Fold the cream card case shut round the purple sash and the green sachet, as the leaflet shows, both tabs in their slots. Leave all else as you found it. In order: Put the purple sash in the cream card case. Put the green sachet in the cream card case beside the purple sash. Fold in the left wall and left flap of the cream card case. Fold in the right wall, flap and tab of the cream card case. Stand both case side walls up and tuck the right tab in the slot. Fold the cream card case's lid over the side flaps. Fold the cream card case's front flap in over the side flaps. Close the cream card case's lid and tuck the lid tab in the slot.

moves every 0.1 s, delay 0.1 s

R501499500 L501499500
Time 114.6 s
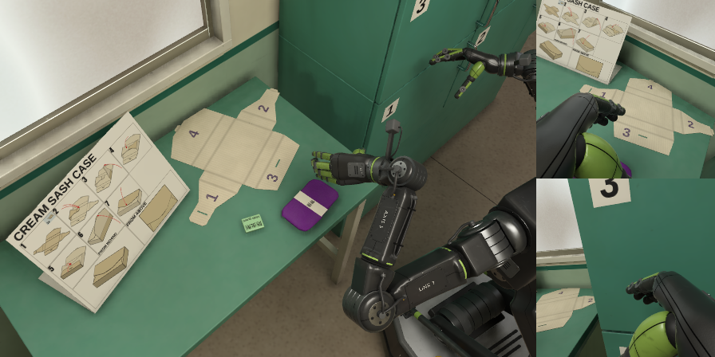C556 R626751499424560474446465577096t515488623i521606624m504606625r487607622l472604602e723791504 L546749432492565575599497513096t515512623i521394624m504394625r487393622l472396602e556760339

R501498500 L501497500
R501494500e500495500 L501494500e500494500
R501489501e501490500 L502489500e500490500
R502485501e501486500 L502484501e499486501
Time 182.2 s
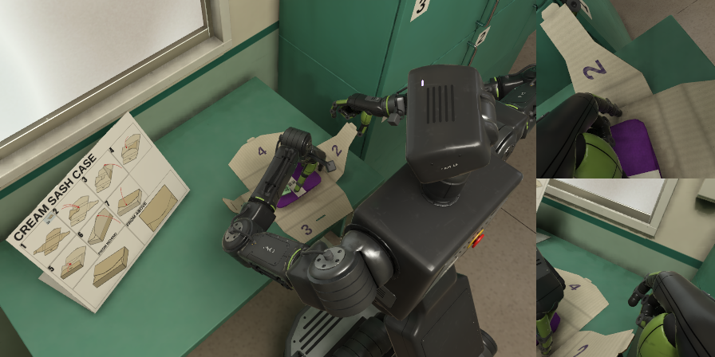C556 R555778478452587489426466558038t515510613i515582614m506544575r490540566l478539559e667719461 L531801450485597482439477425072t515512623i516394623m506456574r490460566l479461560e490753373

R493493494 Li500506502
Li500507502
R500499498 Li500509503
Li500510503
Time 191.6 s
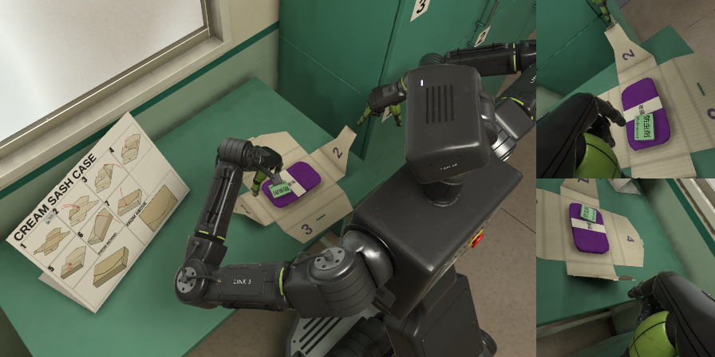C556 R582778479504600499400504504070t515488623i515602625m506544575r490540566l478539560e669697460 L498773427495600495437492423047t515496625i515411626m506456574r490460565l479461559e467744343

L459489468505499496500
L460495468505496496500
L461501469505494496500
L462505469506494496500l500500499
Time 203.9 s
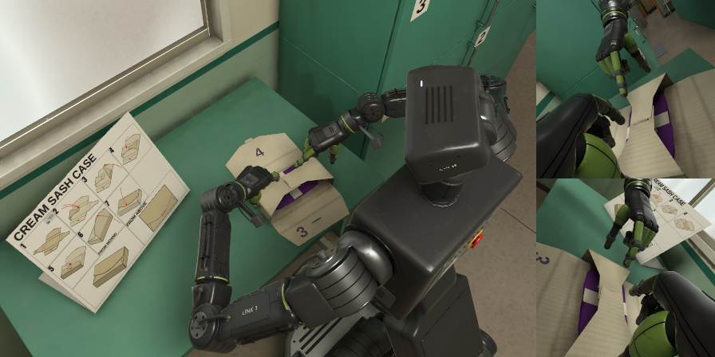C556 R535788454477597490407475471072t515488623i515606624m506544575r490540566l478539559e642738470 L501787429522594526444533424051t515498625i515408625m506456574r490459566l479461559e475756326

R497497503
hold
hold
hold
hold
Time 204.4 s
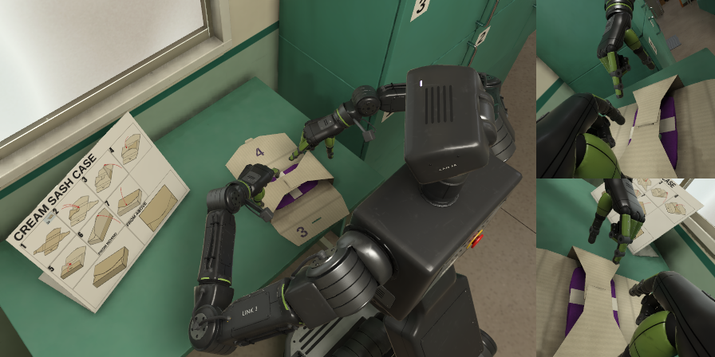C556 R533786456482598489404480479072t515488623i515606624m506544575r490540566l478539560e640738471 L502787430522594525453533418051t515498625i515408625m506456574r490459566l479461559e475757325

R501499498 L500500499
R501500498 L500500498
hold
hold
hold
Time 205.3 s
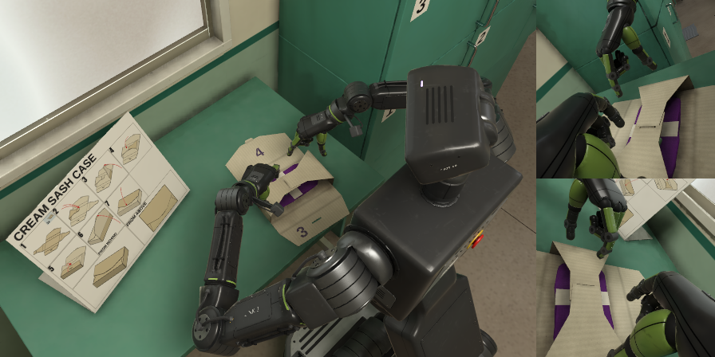C556 R529786461492599487400491497056t515498625i515595626m506544575r490540566l478539559e634739472 L504787432521595523470529409043t515494622i515415619m506456574r490459566l479461559e476758325

R480499521495522485500i500491491 L511501509493478495500t501487499i501512498m500500498r500500498l500500499
R480500519495522485500t500501497 L511500509493478495500t500500497i500500499m500500501r500501500l500500501
R477502518495522487500t500503495 L511500509493477496500t499503496m500500501l500500501
R475504518495523490500t500504493 L510501509493477496500t499506497m500500501r500500501l500500501
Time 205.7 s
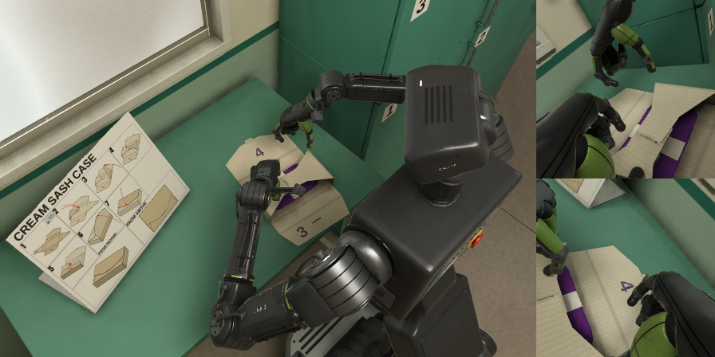C556 R520787471509597478406515529045t515504624i515584617m506544575r490540566l478539559e617741474 L509788437521596520504520402033t515487618i515420617m506456574r490460565l479461559e484765330

R473507517495524491500t500504493 L510501509493478495500i500497500
R471509515495524492500t500503499i500498500m500500499r500500499 L510501509493478495500
R471510513495524493500t500505502i500494499m500500498r500500498l501501499 L510501508493478496500
R473510512495523493500t500500498i500500499m500499500r499500500l501500500 L509503507493479496500e520507522
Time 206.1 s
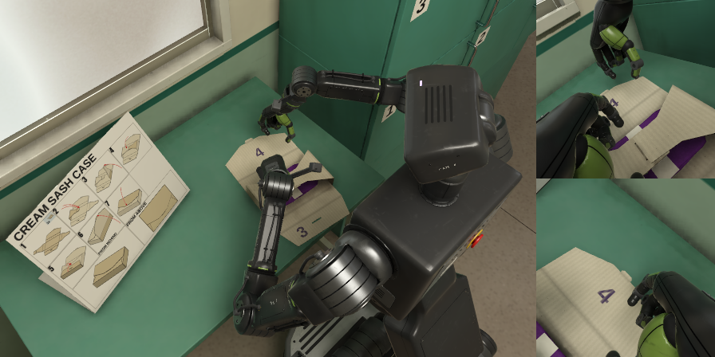C556 R508790478512593465425532559039t515509618i515583617m506544574r490540566l478539559e599742473 L513789441522596517538508408040t515491616i515415617m506456574r490460566l479461560e496773338

R484506508497514496500i500502500m500500501r500500501 L507509505495485497500e507501515
R495501502500505499500m500500501r500500501l500500501 L505512504498491499500e503500507
L504508501499496500500
hold
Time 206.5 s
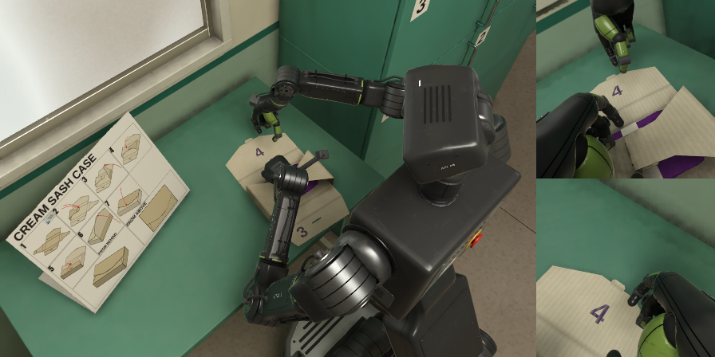C556 R502793481510591460439538570039t515509616i515584616m506544574r490540566l479539560e588741470 L516793443523596516557500417040t515491616i515415617m506456574r490460566l479461560e501774345

L500500499
hold
L499501499
L500507500
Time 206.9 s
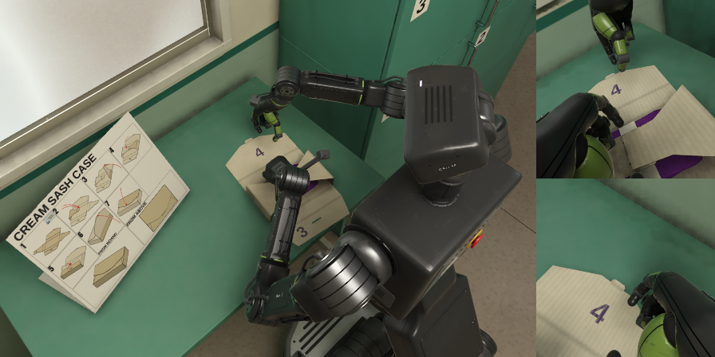C556 R502793481510591460439537570040t515509616i515584616m506544574r490540566l479539560e588741470 L516794443522596515557500418040t515491616i515415617m506456574r490460566l479461560e502775345

L500513500
L500513500
L500510499
L500505499
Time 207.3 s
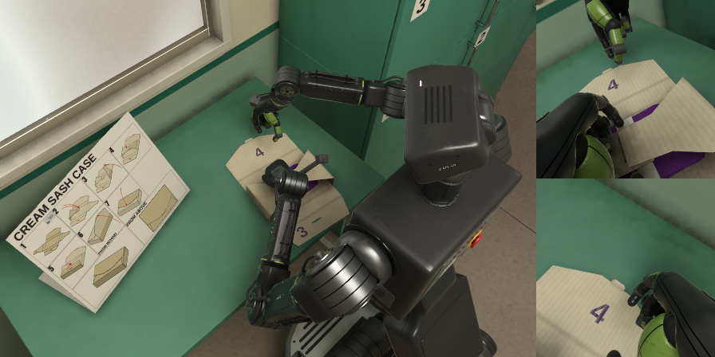C556 R502793481510591460439537570040t515509616i515584616m506544574r490540566l479539560e588741470 L516799444522596515557500418040t515491616i515415617m506456574r490460566l479461560e503775343

hold
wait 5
L501498500
hold
hold
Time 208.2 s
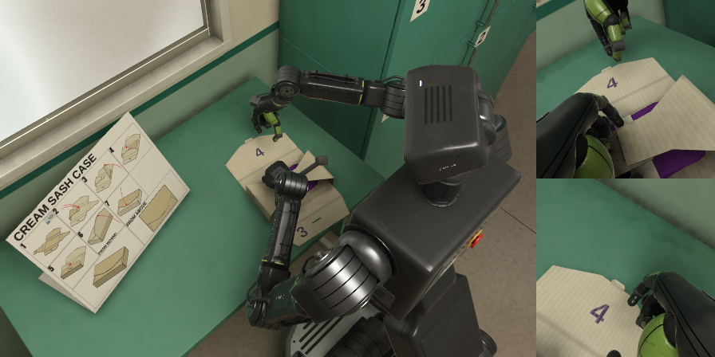C556 R502793481510591460439537570040t515509616i515584616m506544574r490540566l479539560e588741470 L516800444522596515557500417040t515491616i515415617m506456574r490460566l479461560e503775343

hold
Lt501495492i500505492
hold
Lt501495493i501504493
Lt500500501i500500501
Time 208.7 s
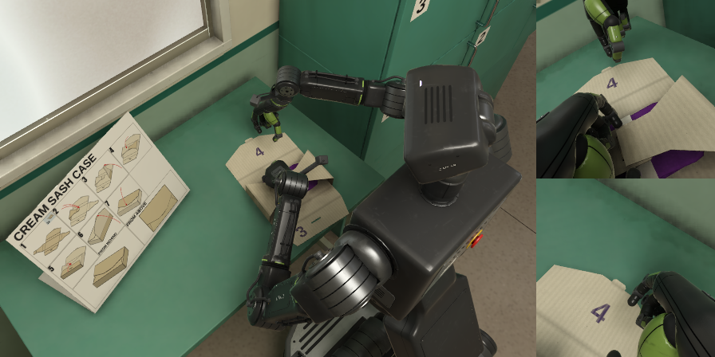C556 R502793481510591460439537570040t515509616i515584616m506544574r490540566l479539560e588741470 L516800444522596515557500417033t515487609i515420610m506456574r490460566l479461560e503775343

Lt500498502i500503501m500500499l500500499
Lt500495502i501506501m500500497r500500497l500500497
Lt500493500i501508499l501500497
Lm500500497r500500497
Lt500494499m500500497r500500497l501499497
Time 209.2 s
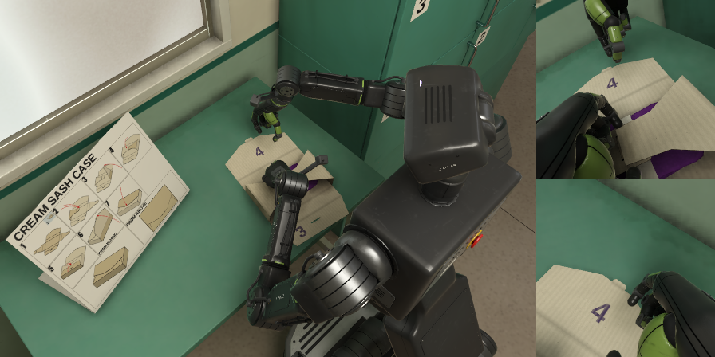C556 R502793481510591460439537570040t515509616i515584616m506544574r490540566l479539560e588741470 L516800444522596515557500418032t515485611i516421611m506456572r490460564l479461557e503775343

Li501506498m500500497
Lm500500497r500500497
Lm500500497r500500497l500500498
hold
L500497498m500500497r500499497l500500498
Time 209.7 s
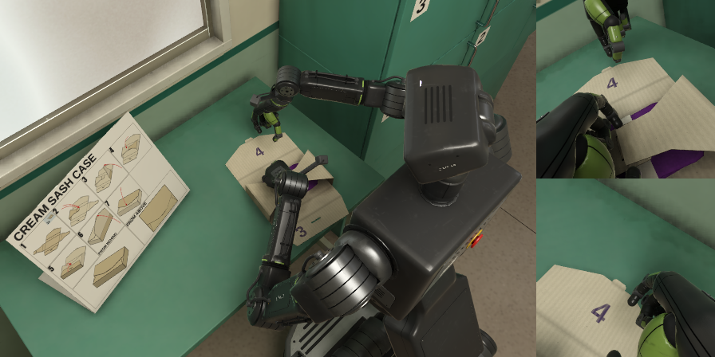C556 R502793481510591460439537570040t515509616i515584616m506544574r490540566l479539560e588741470 L516800444522596515557500418032t515485611i516421611m506456567r490460560l479460554e503775343

L501493498
L502490497t501494499m500500497l500499498
L504488495
L505490491i500506499m500499498r499499499l500499499
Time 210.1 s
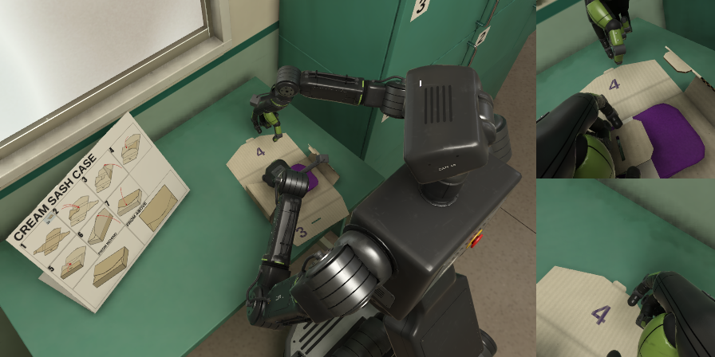C556 R502793481510591460439537570040t515509616i515584616m506544574r490540566l479539560e588741470 L516798443522596515557500418032t515485611i516421611m506456564r490459557l479460552e503775343

L508492488
L510495485
L511497484
L509498487
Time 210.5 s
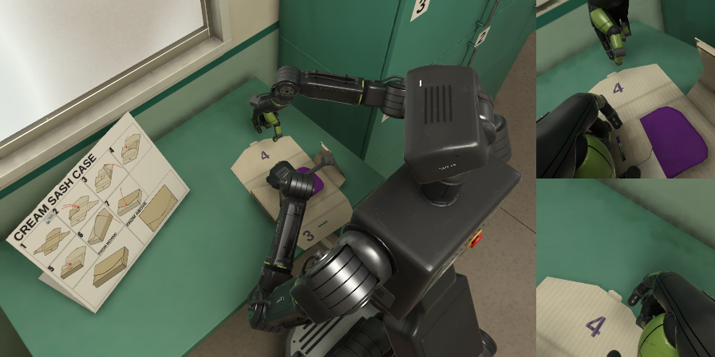C556 R502793481510591460439537570040t515509616i515584616m506544574r490540566l479539560e588741470 L519794439522596516557500418032t516485611i515421611m506455562r490458556l478459551e504776341

hold
hold
R500499499
L500499499
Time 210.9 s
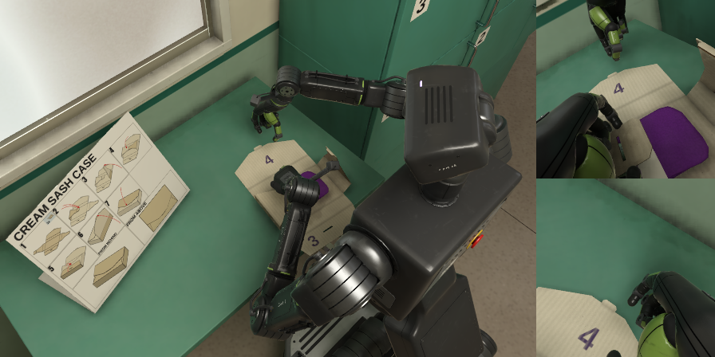C556 R502793481510591460439537570040t515509616i515584616m506544574r490540566l479539560e588741470 L521794435522596515557500418032t516485611i515421611m506455562r490458556l478459551e505777338

R502503499 L501499498501500500500t500490498i501510498m500500501r500499500
R504510499 L501498498502500501500t500488498i501511498
R506516499 L502497497503500502500i502512497
R506517500 L502497497504500502500
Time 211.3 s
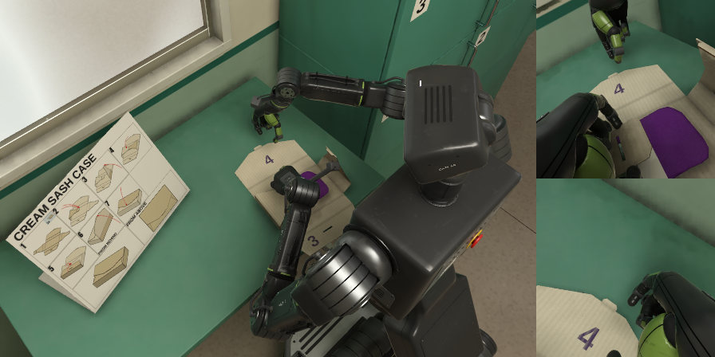C556 R503795481510591460439537570040t515509616i515584616m506544574r490540566l479539560e589742470 L521794435522596517557502418031t516485611i515421611m506455563r490458556l478459551e505777338

R505515499e502503499 L502497497504500502500t501489498m500500499
R502511499 L502496497504500503500
R501506499 L502497497503500503500t501493498i501507497
R500502498
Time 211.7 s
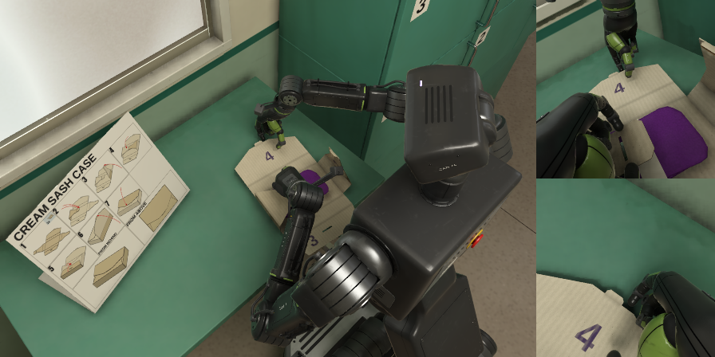C556 R504802481510591460439537570040t515509616i515584616m506544574r490540566l479539560e590744469 L522793434518596522556508418026t515482610i516425610m506455563r490457556l478459551e505777335

hold
hold
Lt500496499i500505498m500500501
R501499498 L500499499500500500500t499500500i500501499m500500502r500500501l501500501
R502499497 L499500500499500499500i500500499m500501504r500501503l501501503
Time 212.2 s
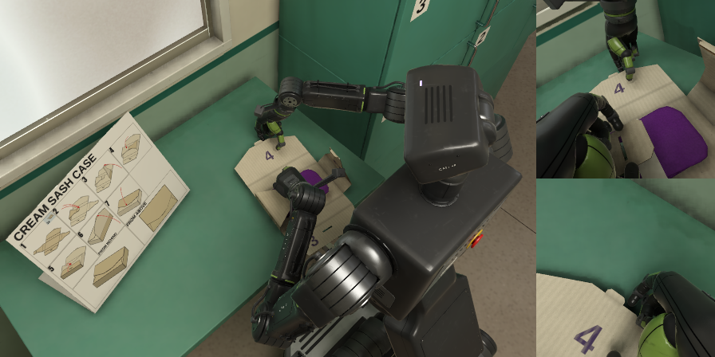C556 R504803480510591460439537570040t515509616i515584616m506544574r490540566l479539560e590745469 L522793434517596523556510418027t516482610i516425610m506455562r490457556l478459551e506777334

R504499495 L499500500499500499500
R505499493 L500499500m500501504r500501503l500501503
R506498491 Lt500501500
R507498491 Lm500500502r500500502
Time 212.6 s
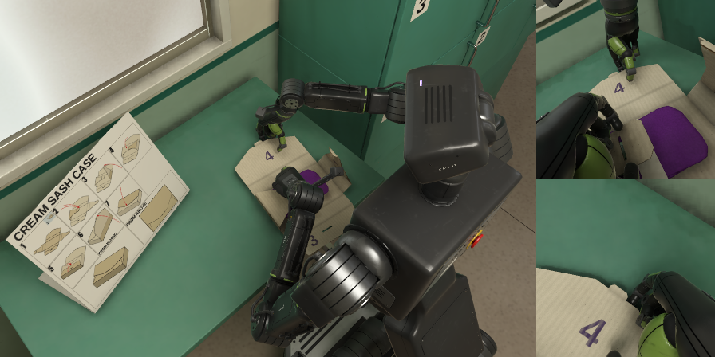C556 R506803479510591460439537570040t515509616i515584616m506544574r490540566l479539560e592745469 L522793434519596522556508418026t515481609i516424610m506456567r490459559l479460554e505777335

R505499493 L500500500499500500500
R502499496 L499501500498500499500
R501497498 L499501501497500498500
L498501502496500497500t500499500
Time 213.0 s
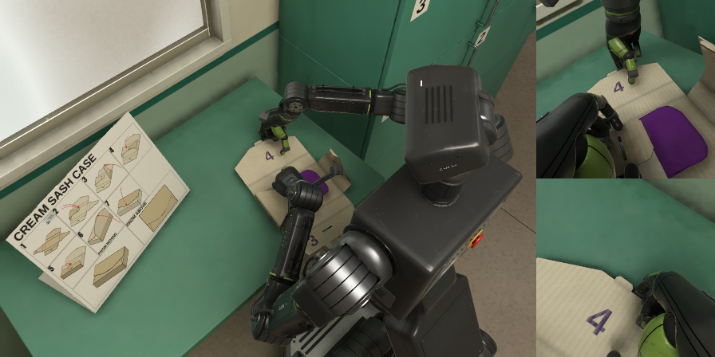C556 R508803476510591460439537570040t515509616i515584616m506544574r490540566l479539560e594746469 L522793435520596520556506418027t515482609i516424609m506456569r490459561l478460555e505777336

R500497499 L499500502497500497500
L500500500498500499500
Li500501499
Lt500498499i500502499
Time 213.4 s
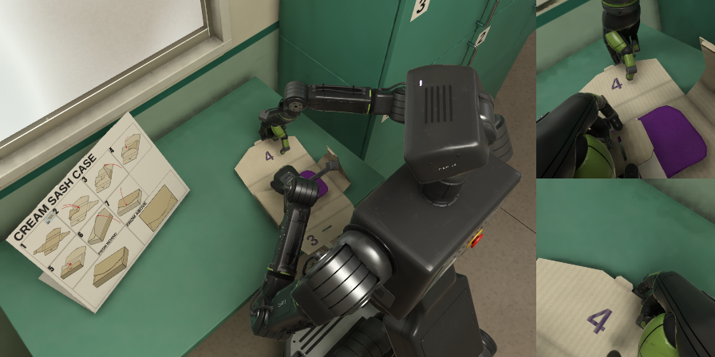C556 R508802476510591460439537570040t515509616i515584616m506544574r490540566l479539560e594746469 L521794435523596516556500417027t515482609i516424609m506456569r490459561l478460555e505777338

Li500503499m500500499r500500499
L500500499t501494496i501506497l501500499
L500504499m500500498r500500498e497499499
L501509500t501492497i501507497
L501510500t501490497i501510497m500499498r500499498l500499499
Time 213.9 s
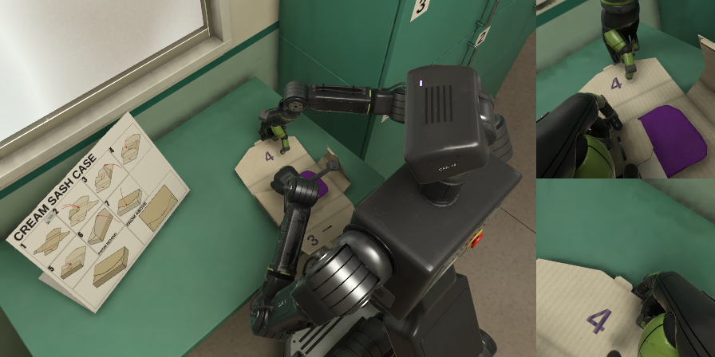C556 R508802476510591460439537570040t515509616i515584617m506544574r490540566l479539560e594746469 L521795435523596516556500417028t515483608i516424608m506456568r490459560l479460554e504777338

L501510500l500499499
L501511500t502489497i502511497m500499498r500499498l500499498
L501510500
L501506499t502488496i502511496m500500498r500500498
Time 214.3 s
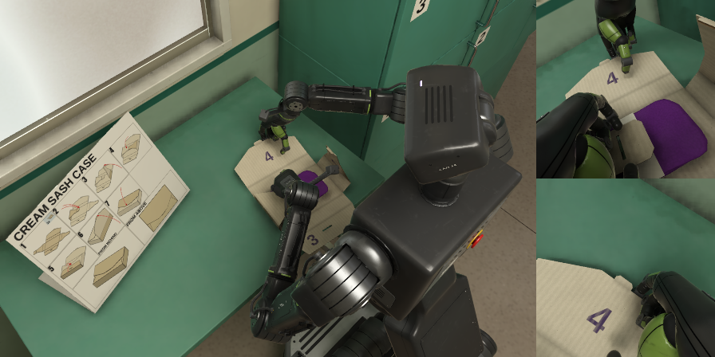C556 R508802476510591460439537570040t515509616i515584616m506544574r490540566l479539560e594746469 L522800436522596515556500417027t515482607i516425607m506455565r490458558l478459553e505777337

hold
Lt501491497i501505499r500499499l500500499
Lt501491498i500505501m500500499
Lt501491498
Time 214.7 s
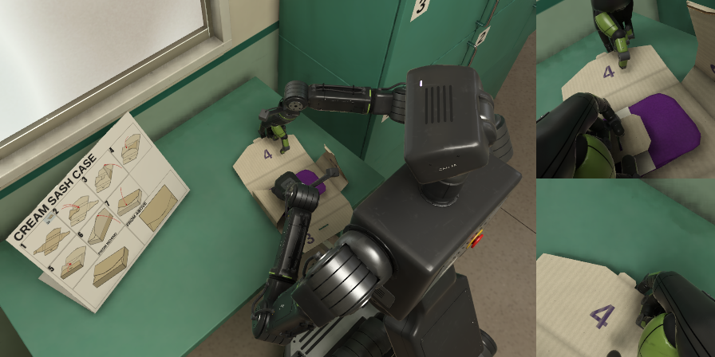C556 R507802476510591460439537570041t515509616i515586616m506544574r490540566l479539560e594746469 L522802436523596515556500417013t517474605i518436603m506455564r490458557l478459552e506777336

Ri500497500 Lt501491498i500505500
Lt501490497i501505499r499500499l500499500
Ri501495500 Lt501490497i501506499
L499499501t501492497i500503500
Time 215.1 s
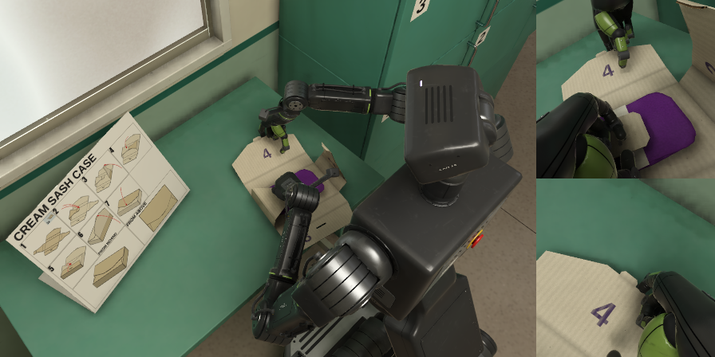C556 R507802477510591460439537570041t515509616i514587616m506544574r490540566l479539560e594746469 L522802436523596515556500417004t517468605i519442604m506455563r490457556l478459551e506777336

Ri501494500 L499501501t500500501i499496502m500501504r500501502l500501501
Ri501494500 L498502501t499509501i498486503m500502507r501503505l501501504
Ri501493500 L498502501t499512501i498484503m500500507r501502509l501504506
L499502500t499511500i498487502m500500506l501502507
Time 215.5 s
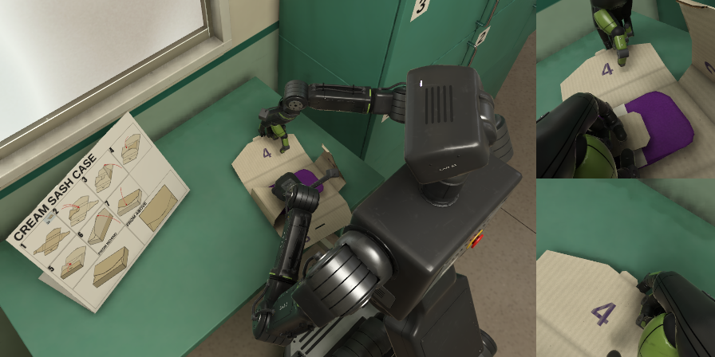C556 R507802477510591460439537570041t515509616i515587616m506543574r490540566l479539560e594746469 L522803436523596515556500417005t517469607i518440606m506457566r490458558l478459552e506777336

Ri501494500 Lt500508500i499491501m500500505r500500504
Lt500502500i499494502m500500504r500500502
Li499494502
hold
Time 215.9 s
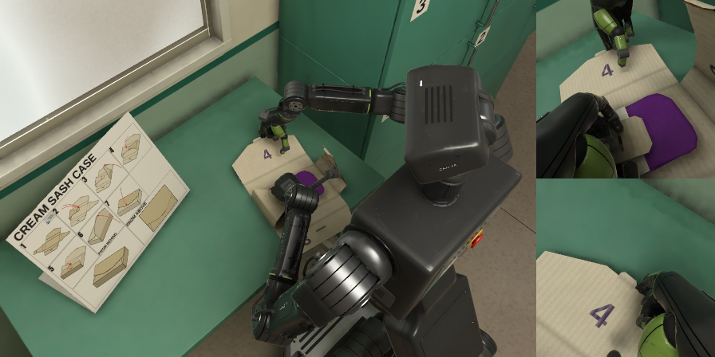C556 R507802476510591460439537570039t515509616i515584616m506543574r490540566l479539560e594746469 L522804436523596516556500417022t517480607i517429606m506457574r490459565l479461559e506777336

R501497499m500501501 Lt500499500
R501491501 Li499494503
R502484502
R503479500500499500500
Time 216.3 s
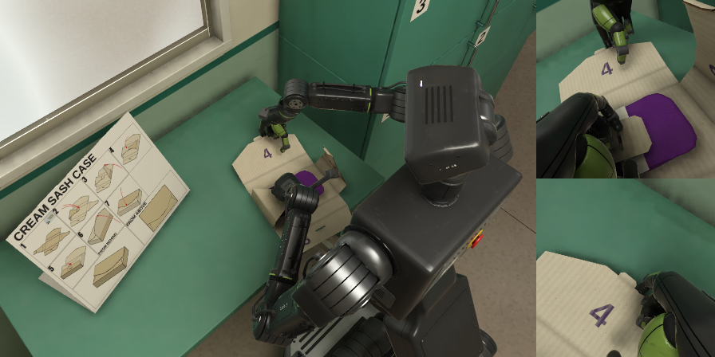C556 R508800477510591460439538570039t515509616i515583616m506543574r490540566l479539560e594745469 L522803436523596516556500417022t517479606i517427607m506456574r491460566l479461559e506777335

R505476497500498500500i501497501 Li499496502
R506473493500496500500
R508471489500495501500i500499500m500501501
R511472486501495503500i499500500m500501501 Li499498502
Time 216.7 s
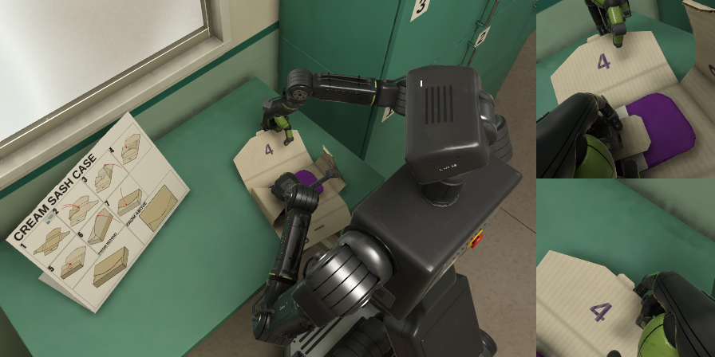C556 R510789475512591461436537567038t515509616i516581617m506544575r490540566l479539560e596742472 L522803436523596516556501417023t517479607i516426608m506456574r491460566l479461559e506777336

R513474483502495504500i499501499
R514477481502496504500m500500499e517494506
R512481484501497504500i500501499m500499499 Li499499501
R506489491
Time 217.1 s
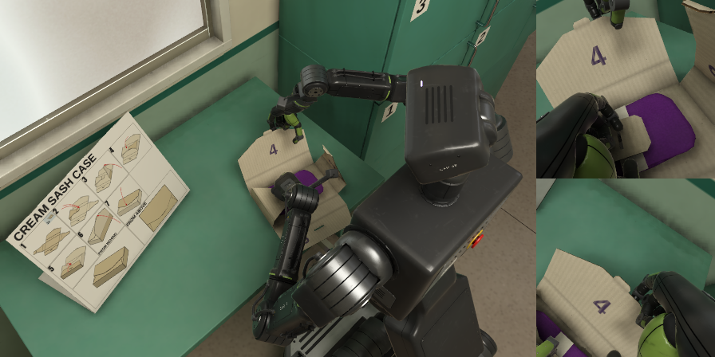C556 R516779468509593464430531564040t515509616i515583617m506544575r490540566l479539560e603740474 L522803436522596516556501417023t517479607i516426608m506456574r491460566l479461559e506777336

hold
Li500500501
hold
hold
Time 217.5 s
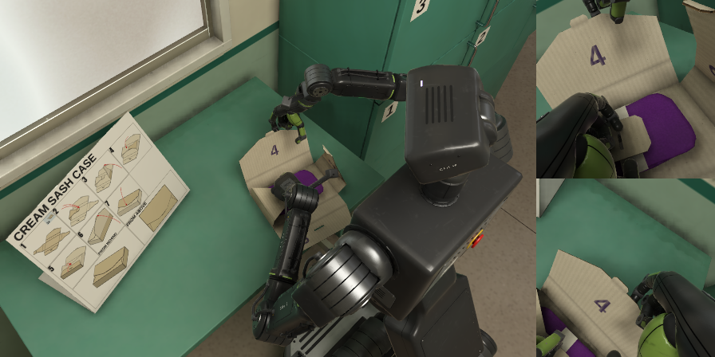C556 R516777467508593464429531563040t515509616i515584616m506543574r490540566l479539560e605739475 L522803436522596516556501417022t517479607i516426608m506456574r491460566l479461559e506777336

Ri500501500
R500498499 Li500500501
hold
Ri500499500 Li499500500
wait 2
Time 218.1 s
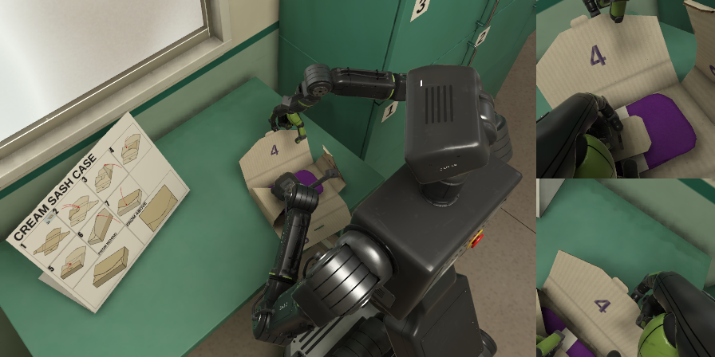C556 R516777467508593464429531563040t515509616i515585616m506543574r490540566l479539560e605739475 L522803436522596516556501417022t517479606i516427608m506456574r491460566l479461559e506777336

R506494489501499502500 Li500501500
R512489481502499504500
R515488478502499505500
R515490478501498505500
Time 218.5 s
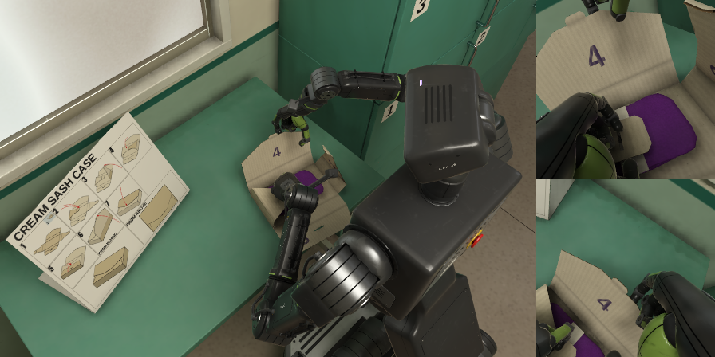C556 R519774462505594466427527563040t515509616i515585616m506543574r490540566l479539560e608740475 L522803436522596516556500417021t517479606i517428607m506456574r491460566l479461559e506777336

R515493477501497505500
R514496477502496504500 Li499500501
R515498477502495503500i501498500
R514498478501495503500
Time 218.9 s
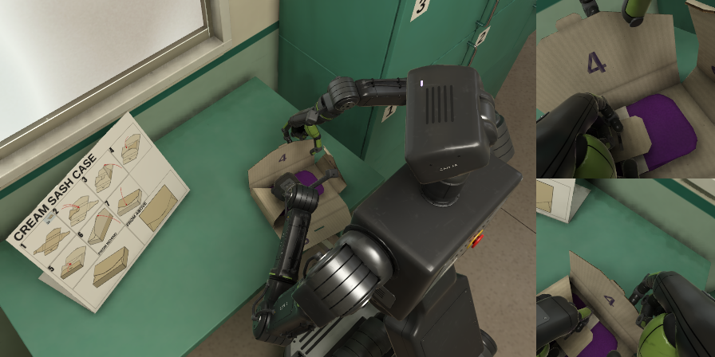C556 R526772452499595468422520560040t515509616i515585616m506543574r490540566l479539560e616741475 L522803436522596516556500417021t517479606i517428607m506456574r491460566l479461559e506777336

R509499486500496502500
Ri500499500 Li499499501
R500499499500500500500
hold
hold
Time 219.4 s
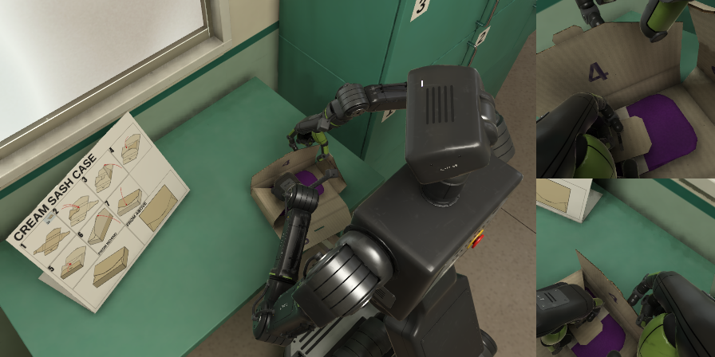C556 R529772448498595469419517556040t515509616i515584616m506543574r490540566l479539560e620742474 L522803436522596516556500417021t517479606i517428607m506456574r491460566l479461559e506777336

R490500515499501497500
R480501531498502494500
R477505537497501494500 Li499499501
R479508536498500496500
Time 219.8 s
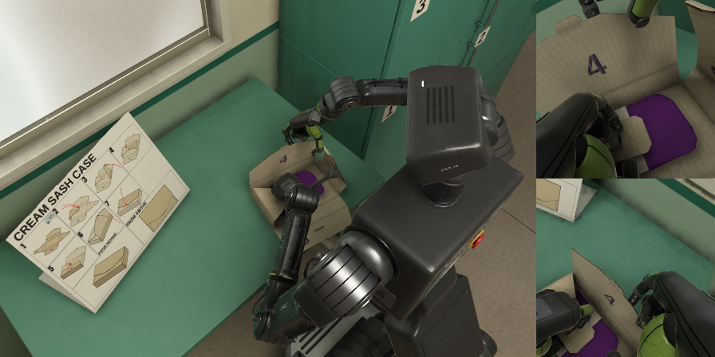C556 R525772455502594467421522557039t515509616i515584616m506543574r490540566l479539560e615740475 L522803436522596516556501417021t517479606i517428607m506456574r491460566l479461559e506777336

R484503534501497498500i500501500 L500497497496505499500
R492494530505493500500 L499494495493510498500i499497502
R511484514508488503500 L498492494492512497500
R531477497510484505500e535485507 L498491494492513497500i500500499
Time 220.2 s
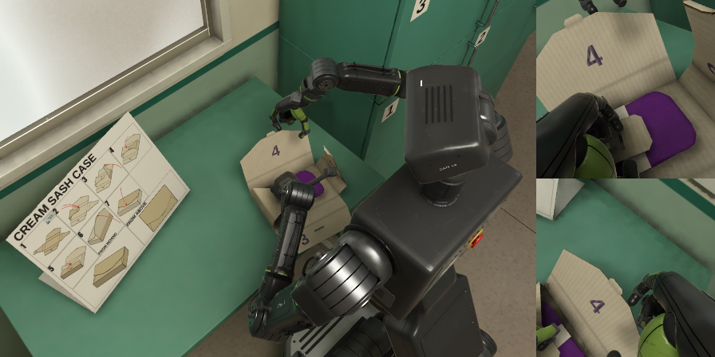C556 R518774470508594468419525553040t515509616i515584616m506543574r490540566l479539560e609738476 L522802435525596509550495414022t517479606i516427609m506456574r491460566l479461559e503776337

R542473486511481506500 L498491494493514499500i500501499
R542475484511482506500 L497491495494515500500
R526485489507489504500 L493493495496518501500
R508495495 L489496495498521503500
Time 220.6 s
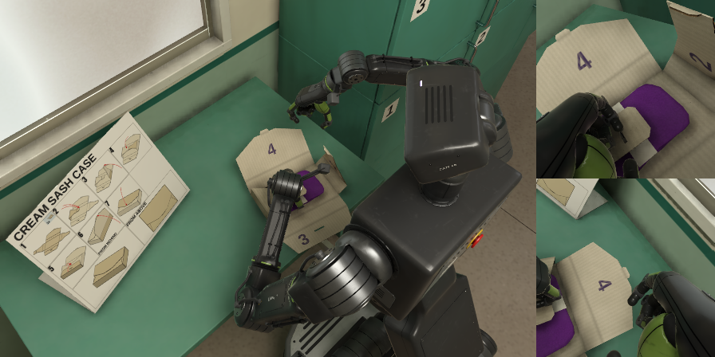C556 R533764468506599486406510533040t515509616i515584616m506543574r490540566l479539560e627731478 L521799432527596493531484406022t517479607i516427608m506456574r491460566l479461559e495772342

R499499498499499499500 L488498495499522504500
L489497495499522504500
L490496494499522504500
L491496494499523504500
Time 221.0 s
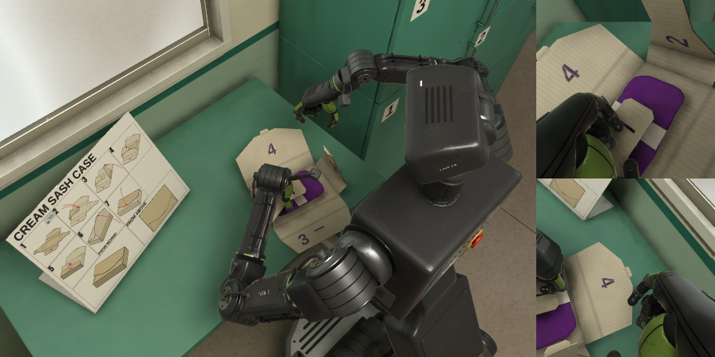C556 R535763467506599487405509529040t515509616i515584616m506543574r490540566l479539560e629730478 L515798430517597483499482402022t517479607i516427608m506456574r491460566l479461559e487766344

L490496494499523505500
L491496494499521504500
L494498496500512502500
hold
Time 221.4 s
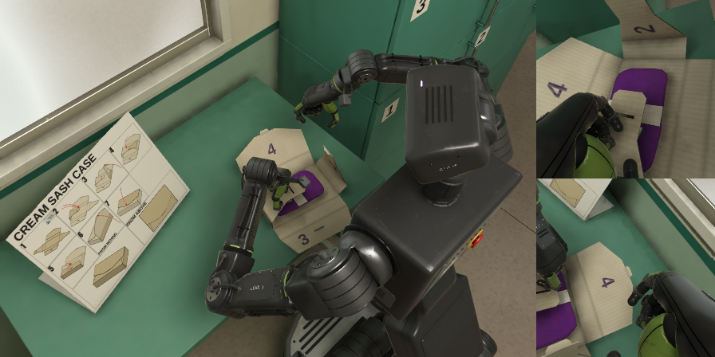C556 R535762467506599487405509530040t515509616i515584616m506543574r490540566l479539560e629730478 L511796428504597477467480408022t517479607i516427608m506456574r491460566l479461559e481761346

L500499498500500500500
hold
R503499498501499501500t500499503i500503506 L500498498500501500500t499505501i499495500
R520500492503493503500t500489509i500516509 L495494495502507501500t499511509i499486513
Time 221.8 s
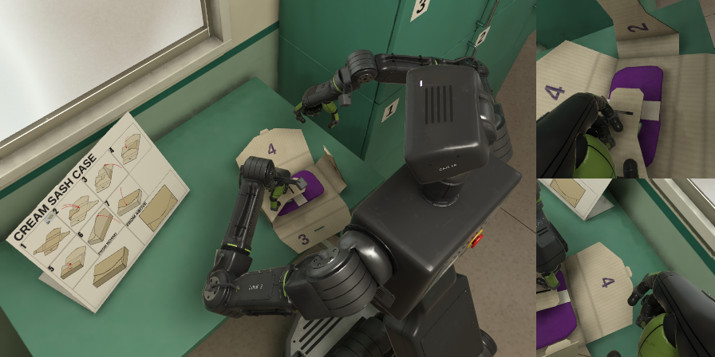C556 R535763467505599487405509529040t515509616i515585617m506543574r490540566l479539560e629730478 L510796428502597477464480409022t517479607i516427608m506456574r491460566l479461559e480760346

R538501487505486506500t497480507i500517507 L491490491505513503500t499515516i499486517
R546501484506484507500t500483504 L491488490507515503500t501514515
R546503483506484507500t502490499i500506498 L491490491507516501500t501509509i500495505
R540508484505484507500t501497499i500503499 L490496496508518499500i500497501
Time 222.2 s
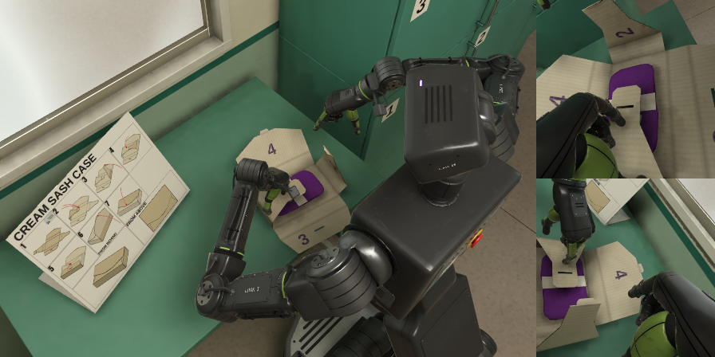C556 R551763462498600495401499510068t514490624i515603625m506543574r490540566l479539560e648724473 L506793425495599485448485416047t516496623i515411625m506456574r491460566l479461559e477758342

R531515486504485507500t500499500 L490502499509518497500t499501500
R519525488502488506500 L493505500512513492500t498501500
R510530490500490506500 L495507499514506488500
R504520494 L497508497515502486500
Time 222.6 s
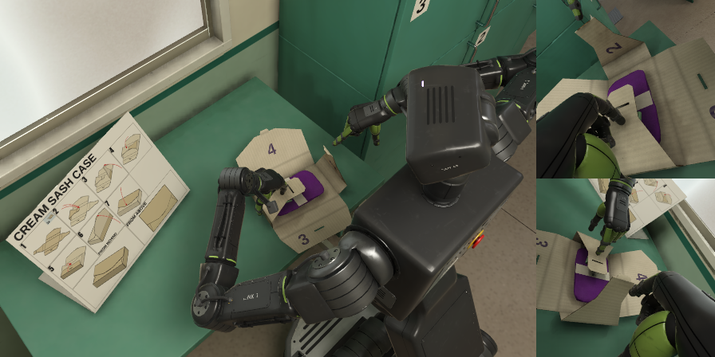C556 R563772456489599499401489489071t515488623i515605624m506543574r490540566l479539560e665710465 L503794425502600502430503429050t515498624i515408625m506456574r491460566l479461559e475757337

L499508497515501486500
L502505499510500491500
L505502501
L505500502501500499500
